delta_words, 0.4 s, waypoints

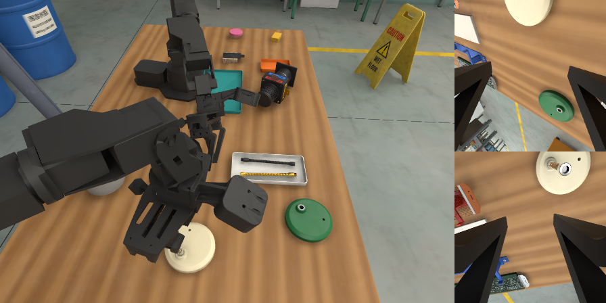R -65 376 172, 0 100 -6, 32 6 94, 40. L -26 428 355, 15 78 -61, 16 59 79, 66. Camera 585, 1 75 67, 100 -1 0

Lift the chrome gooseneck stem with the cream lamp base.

R left 9 down 6 away 23 cw 8 tipright 1 L left 36 down 28 near 9 tipnear 25 ccw 2 tipleft 2
